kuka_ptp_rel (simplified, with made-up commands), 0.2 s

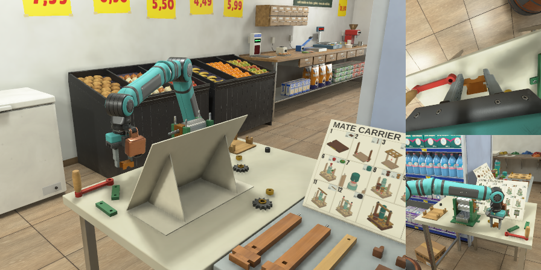R joints 45 23 77 0 79 -60, 642 -592 883, 0 0 -100, -26 97 0, 45. Base. Camera 1889 -863 1401, -85 42 -31, 44 90 0

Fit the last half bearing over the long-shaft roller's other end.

PTP_REL {A1 -0.90, A2 -1.83, A3 -0.54, A4 0.18, A5 2.34, A6 7.70}
GRIP(35.4)
